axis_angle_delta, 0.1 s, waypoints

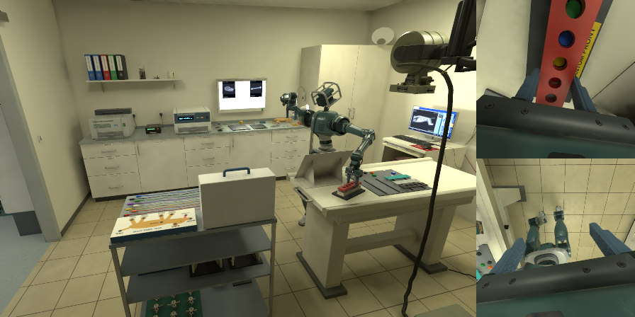R 319 -149 429, 0 0 -100, 0 -100 0, 110. L 357 650 70, 0 0 -100, 14 -99 0, 52. Base. Camera 1842 1771 876, -42 -84 -34, -89 45 -1

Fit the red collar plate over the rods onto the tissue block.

right position: 0.0 0.0 0.0
left position: 0.0 0.0 -0.4; rotation: 0.50 0.76 -0.42 0.4; gripper: 4.2
base: 0.1 0.0 0.0
